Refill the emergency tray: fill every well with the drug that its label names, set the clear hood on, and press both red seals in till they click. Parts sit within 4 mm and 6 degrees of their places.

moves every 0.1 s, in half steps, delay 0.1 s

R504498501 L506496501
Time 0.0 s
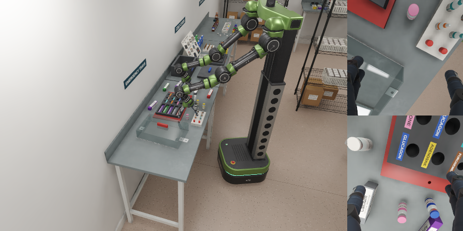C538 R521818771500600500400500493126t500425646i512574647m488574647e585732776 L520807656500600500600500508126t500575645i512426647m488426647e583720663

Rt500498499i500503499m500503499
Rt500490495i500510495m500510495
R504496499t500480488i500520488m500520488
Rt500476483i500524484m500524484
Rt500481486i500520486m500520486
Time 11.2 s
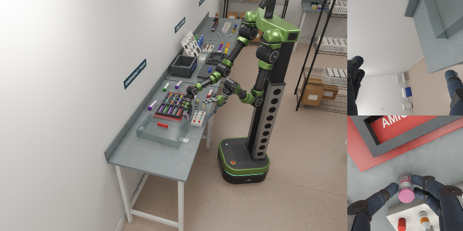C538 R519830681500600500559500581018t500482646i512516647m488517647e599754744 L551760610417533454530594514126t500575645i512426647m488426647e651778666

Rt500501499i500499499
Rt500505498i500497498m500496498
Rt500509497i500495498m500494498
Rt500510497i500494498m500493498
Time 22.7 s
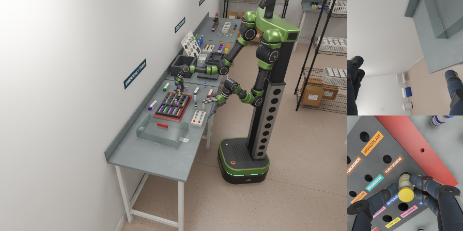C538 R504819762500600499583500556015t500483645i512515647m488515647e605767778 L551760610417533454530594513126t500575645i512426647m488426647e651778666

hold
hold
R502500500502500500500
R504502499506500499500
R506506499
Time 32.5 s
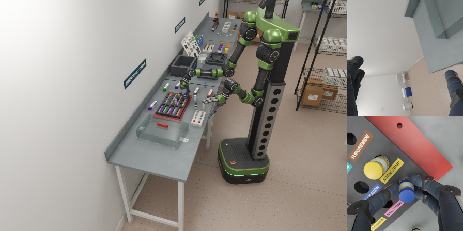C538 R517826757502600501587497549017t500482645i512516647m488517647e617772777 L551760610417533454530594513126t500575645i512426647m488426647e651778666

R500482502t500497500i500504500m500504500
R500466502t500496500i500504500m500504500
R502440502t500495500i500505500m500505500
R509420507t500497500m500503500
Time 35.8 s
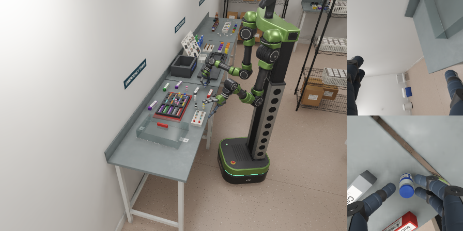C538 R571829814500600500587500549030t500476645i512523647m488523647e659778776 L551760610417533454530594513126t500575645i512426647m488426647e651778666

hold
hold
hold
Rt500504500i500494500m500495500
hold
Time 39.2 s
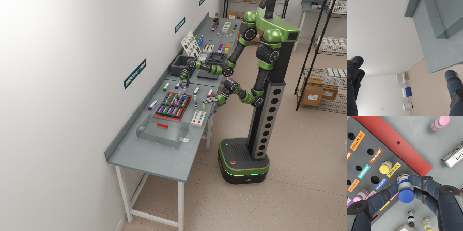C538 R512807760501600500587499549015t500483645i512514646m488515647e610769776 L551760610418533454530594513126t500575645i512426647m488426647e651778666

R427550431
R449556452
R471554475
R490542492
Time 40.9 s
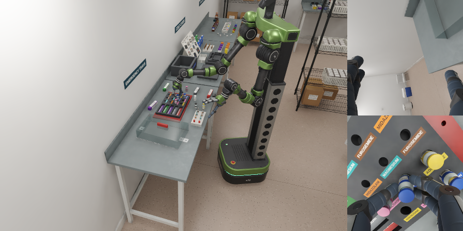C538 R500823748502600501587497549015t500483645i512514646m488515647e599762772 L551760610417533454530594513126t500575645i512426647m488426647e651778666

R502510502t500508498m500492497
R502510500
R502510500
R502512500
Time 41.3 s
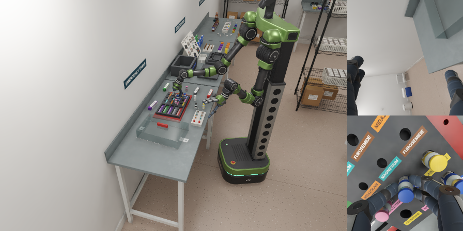C538 R500825748503600501587497549015t500482645i512514646m488515646e599762771 L551760610417533454530594513126t500575645i512426647m488426647e651778666

R502508502
hold
hold
R502500502t500506498i500495498m500494498
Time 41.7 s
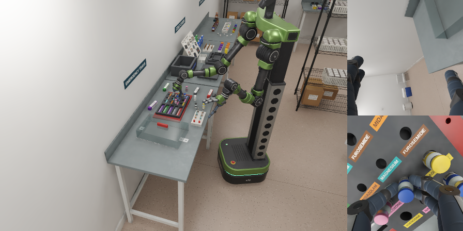C538 R500826748502600501587497549015t500482645i512514646m488515646e599762771 L551760610417533454530595513126t500575645i512426647m488426647e651778666

R502498502t500502499i500498499m500498499
Rt500499500i500501500m500501500
R502494502t500498500i500502500m500502500
R502482502t500497500i500503500m500503500
R502466502t500496500i500504500m500504500
R502440502t500495500i500506500m500506500
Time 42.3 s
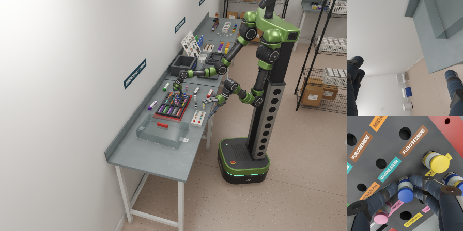C538 R500824748503600501587497549021t500480646i512517646m488518647e599763772 L551760610417533454530594513126t500575645i512426647m488426647e651778666

R505420507t500497500m500504500
R519424539t500499500
R537444575m500501500
R551470605500500500500
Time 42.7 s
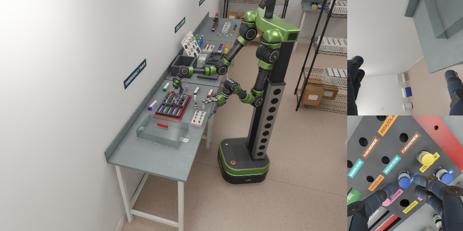C538 R501813751502600501587498549029t500476646i512522647m488522647e602764774 L551760610417533454530594513126t500575645i512426647m488426647e651778666

R557486616
R559496620500500502500
R559502620
R559508618498500502500
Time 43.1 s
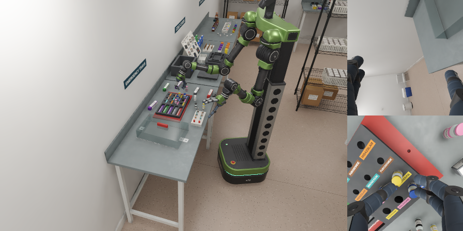C538 R510810771501600501587499549029t500476646i512522647m488522647e611770781 L551759610417533454530595513126t500575645i512426647m488426647e651778666

R557516616
R553524606
R547530593
R534534567
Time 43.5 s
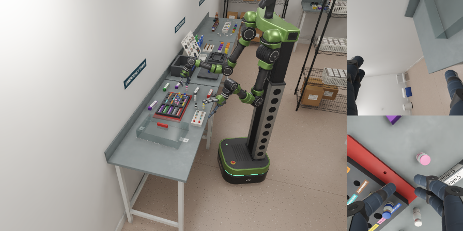C538 R519813790500600499587500549029t500476646i512522647m488522647e619773786 L551759610417533454530595513126t500575645i512426647m488426647e651778666

R522534543
R512524520
R506512509
hold
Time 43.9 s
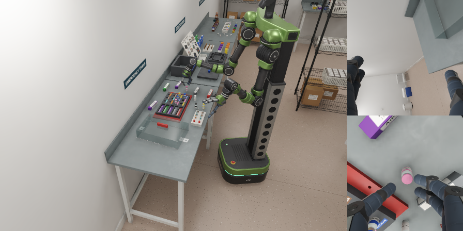C538 R523818797501600500587500549029t500476646i512522647m488522647e622774787 L551759610417533454530595513126t500575645i512426647m488426647e651778666

hold
hold
R502510500500500502500
R502522500
R502538500
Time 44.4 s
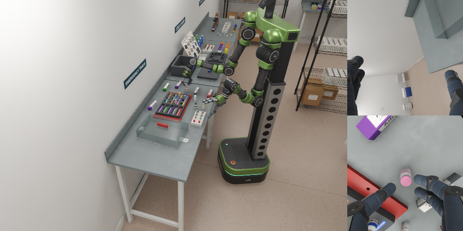C538 R523819797500600500587500549029t500476646i512522647m488522647e622774787 L551759610417533454530595513126t500575645i512426647m488426647e651778666

R502548500
R502548500
R502540500
hold
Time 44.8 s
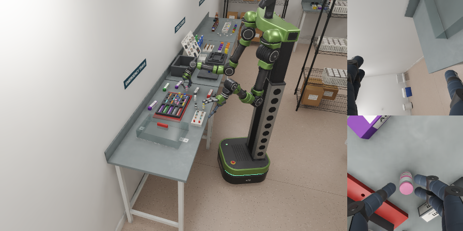C538 R523827797500600500587500549029t500476646i512522647m488522647e623774787 L551760610417533454530594513126t500575645i512426647m488426647e651778666

R502510500
hold
hold
hold
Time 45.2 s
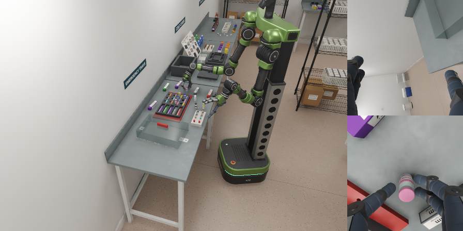C538 R523830797500600500587500549029t500476646i512522647m488522647e623774787 L551759610417533454530595513126t500575645i512426647m488426647e651778666

Rt500504500i500496500m500496500
R500498502t500505500i500495500m500495500
Rt500505500i500495500m500495500
Rt500505500i500495500m500495500
Rt500505500i500495500m500495500
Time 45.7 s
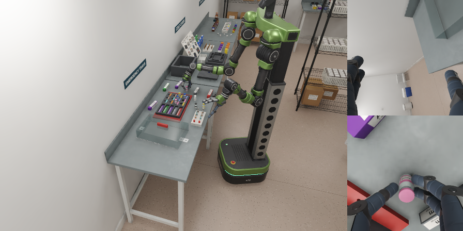C538 R523830797500600500587500549019t500481646i512517647m488518647e623774787 L551760610417533454530594513126t500575645i512426647m488426647e651778666

Rt500501500i500495500m500495500
Rt500502499i500499499m500498499
Rt500506497i500497498m500496498
Rt500510496i500495497m500495497
Ri500494498m500493498
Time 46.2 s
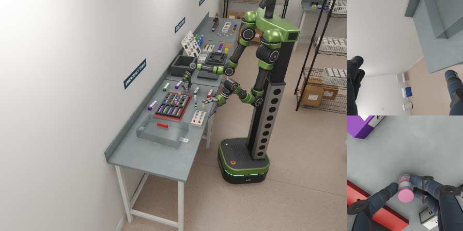C538 R523830797500600500587500549016t500483645i512516646m488516647e623774787 L551760610417533454530595513126t500575645i512426647m488426647e651778666

R502496500
R502480500
R502460498m500493497
R500430490
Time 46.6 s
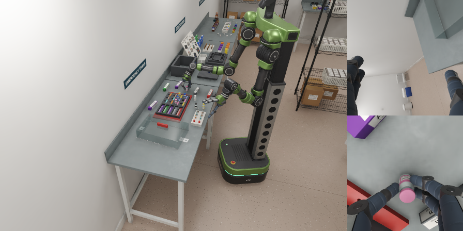C538 R523828797500600500587500549015t500484645i512516646m488516647e623774787 L551759610417533454530594513126t500575645i512426647m488426647e651778666

R498406478
R493396450500498500500
R486400421500496500500
R482418394500494500500
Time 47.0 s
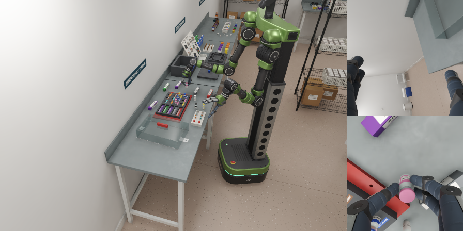C538 R522813792499600500587500549015t500484645i512516646m488516646e621773786 L551759610417533454530595513126t500575645i512426647m488426647e651778666

R476440376500494500500
R475464366500494498500
R474486362500494498500
R474508364500494500500
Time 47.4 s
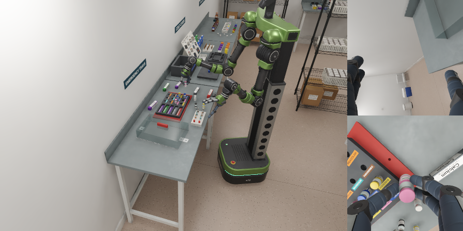C538 R517804772500600501585500552015t500484645i512516646m488516646e615771780 L551760610418533454530594513126t500575645i512426647m488426647e651778666

R477532368498494500500
R480554386498494500500
R484572407
R489572439498496502500
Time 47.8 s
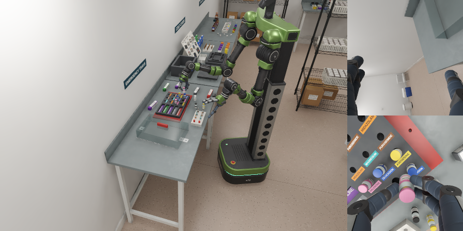C538 R513810750501600500583499555015t500484645i512516646m488516646e611769773 L551760610418533454530594513126t500575645i512426647m488426647e651778666

R496562466
R500540488
hold
hold
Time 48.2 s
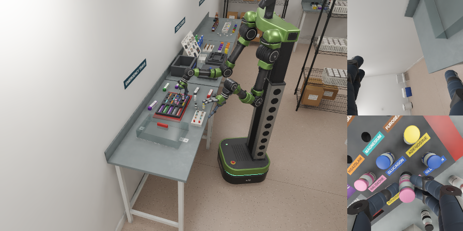C538 R512819744500600500583500556015t500484645i512516646m488516646e611769772 L551760610417533454530594513126t500575645i512426647m488426647e651778666

hold
hold
R502500502502500498500
R504502501503500495500
R504506499505500495500
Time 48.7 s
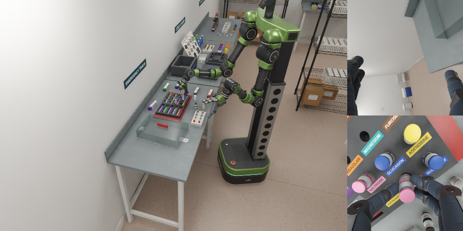C538 R512820744500600500583500556015t500484645i512516646m488516646e611769772 L551760610417533454530594513126t500575645i512426647m488426647e651778666

R504508499
R502510500
R502510502
R502510502
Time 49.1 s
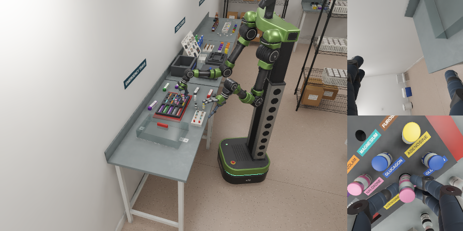C538 R512822744502600502583497556015t500484645i512516646m488516646e610769772 L551760610417533454530594513126t500575645i512426647m488426647e651778666

R502510502
R502512502
R502512500
R502512500
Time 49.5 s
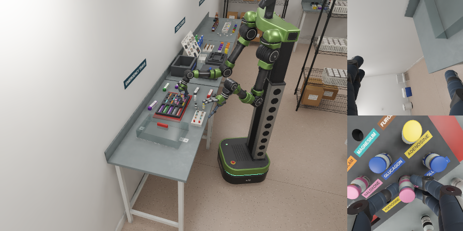C538 R512824744502600502583497556015t500484645i512516646m488516646e610769772 L551760610417533454530594513126t500575645i512426647m488426647e651778666

R502510500
R502508502
hold
hold
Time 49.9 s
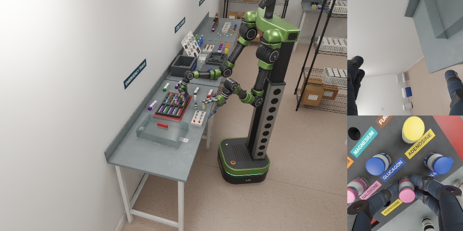C538 R512826744502600502583497556015t500484645i512516646m488516646e610769772 L551760610417533454530594513126t500575645i512426647m488426647e651778666

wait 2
Rt500505498i500495498m500495498
R500498502t500502500i500498500m500498500
Rt500499500i500501500m500501500
R502494502t500498500i500502500m500502500
R502482500t500497500i500504500m500503500
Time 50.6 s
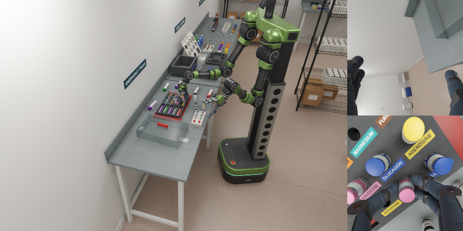C538 R512826744502600502583497556018t500482645i512517647m488518647e610769772 L551760610417533454530594513126t500575645i512426647m488426647e651778666

R504466499t500496500i500505500m500504500
R510438496500496500500
R521418492500490500500t500497500m500503500
R543416480500478500500
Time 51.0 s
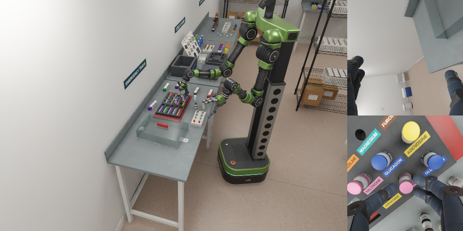C538 R513817743502600502581497558026t500478645i512521647m488521647e611769772 L551760610417533454530594513126t500575645i512426647m488426647e651778666

R568432468498466500500i500501500
R583454461498458500500t500499500
R588468458498454500500
R590482456498452500500
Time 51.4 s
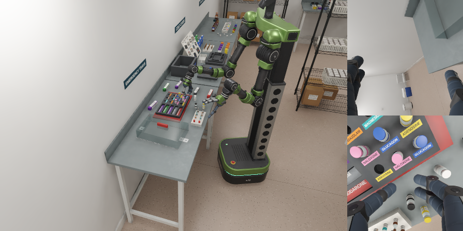C538 R525808737501600502567498574028t500477645i512522647m488522647e618772772 L551760610417533454530595513126t500575645i512426647m488426647e651778666

R590490456498452500500
R590500456498452498500
R588504458498452498500
R588512458498452498500
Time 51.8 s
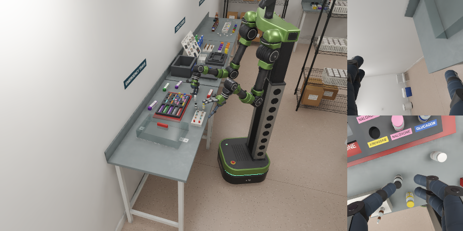C538 R540807729500600501543499590029t500477645i512522647m488522647e626775772 L551760610417533454530594513126t500575645i512426647m488426647e651778666

R588522458498454500500
R584536459498456500500
R577546464498460498500
R556550474498470498500
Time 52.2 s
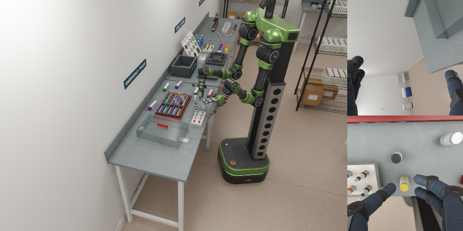C538 R554812722499600501518500598029t500477645i512522647m488522647e635777774 L551760610417533454530595513126t500575645i512426647m488426647e651778666

R536548486500482498500
R515530493
R506516499
hold
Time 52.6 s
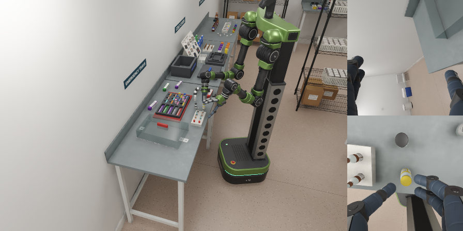C538 R559818720500600500510499599029t500477645i512522647m488522647e637777774 L551760610417533454530594513126t500575645i512426647m488426647e651778666

hold
hold
R504508501
R504522501
R504540501
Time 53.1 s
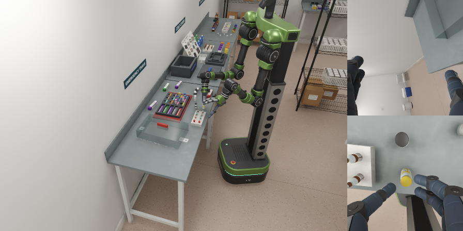C538 R559819720500600500510500599029t500477645i512522647m488522647e638777775 L551760610417533454530594513126t500575645i512426647m488426647e651778666

R502550502
R502548502498500500500
R502538502
R502522502
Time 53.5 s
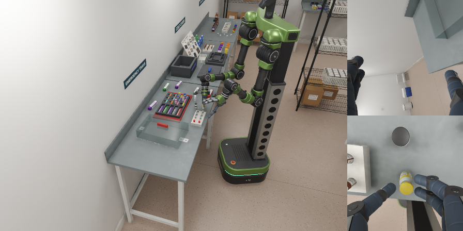C538 R559827720500600500510500599029t500477645i512522647m488522647e639778775 L551760610417533454530594513126t500575645i512426647m488426647e651778666

R502510502
hold
hold
hold
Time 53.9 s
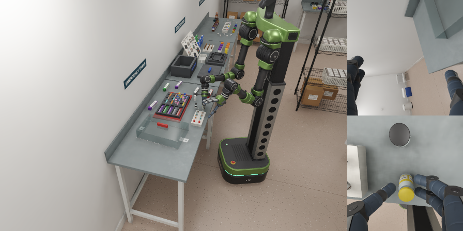C538 R559829720500600500510500599029t500477645i512522647m488522647e639778775 L551760610417533454530594513126t500575645i512426647m488426647e651778666

Rt500504500i500495500m500495500
R500500500
Rt500504500i500495500m500495500
Rt500504500i500495500m500495500
Rt500504500i500495500m500495500
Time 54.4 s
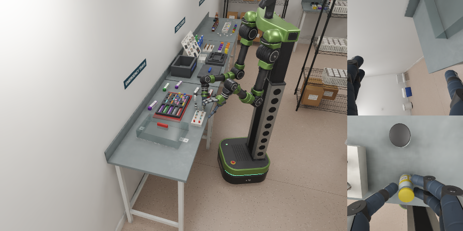C538 R559830720500600500510500599019t500481645i512517647m488517647e639778775 L551760610417533454530594513126t500575645i512426647m488426647e651778666

Rt500502500i500495500m500495500
Ri500499499m500499499
Rt500505498i500497498m500497498
Rt500508497i500495498m500495498
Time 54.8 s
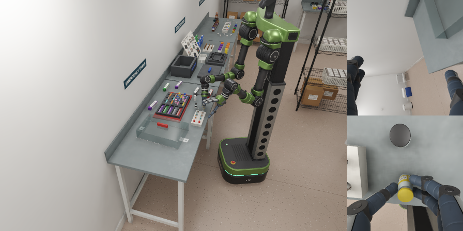C538 R559830720500600500510500599017t500481646i512516647m488516647e639778775 L551760610417533454530594513126t500575645i512426647m488426647e651778666

Rt500509497i500494498m500493498
R502490502
R502476502i500493498
R500452502
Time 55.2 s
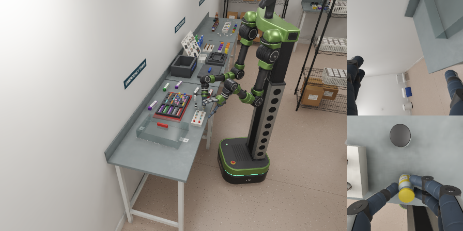C538 R559828720500600500510500599015t500483645i512515646m488515647e639778775 L551760610417533454530594513126t500575645i512426647m488426647e651778666

R496428503500498500500
R475414506500492500500
R443416512500484500500
R412430517500478500500
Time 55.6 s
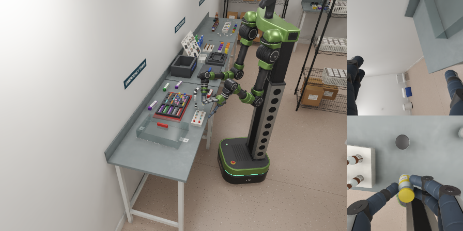C538 R555816721500600499506501600015t500483645i512515647m488515647e634777773 L551759610417533454530595513126t500575645i512426647m488426647e651778666

R390450523500474500500
R380468525500470500500
R375482526502468500500
R375496526500468500500
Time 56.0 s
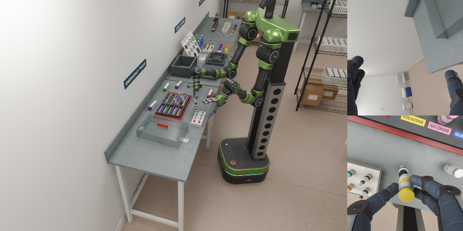C538 R535809725501600500490500599015t500483645i512515647m488515647e614770769 L551760610417533454530594513126t500575645i512426647m488426647e651778666

R377508526500470502500
R384524524500472502500
R398536522500474502500
R424544517500480502500
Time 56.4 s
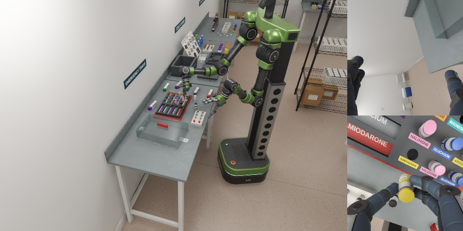C538 R515813728500600500473500596015t500483645i512515647m488515647e594758767 L551760610417533454530594513126t500575645i512426647m488426647e651778666

R453546512500488500500
R479536508500494502500
R494520503
hold
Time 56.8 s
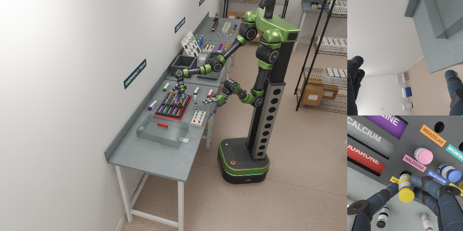C538 R508819730500600500467500594015t500483645i512515647m488515647e586752766 L551760610417533454530594513126t500575645i512426647m488426647e651778666

hold
hold
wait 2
R502500502502500500500
R502504502504500499500
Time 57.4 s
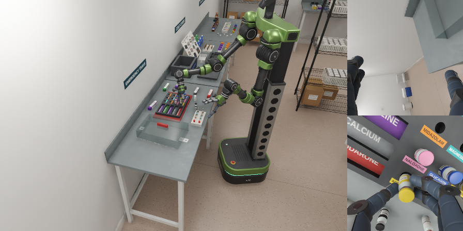C538 R508820730500600500467500594015t500483645i512515647m488515647e586751766 L551760610417533454530594513126t500575645i512426647m488426647e651778666

R502508502
R502510502
R502510502
R502510502
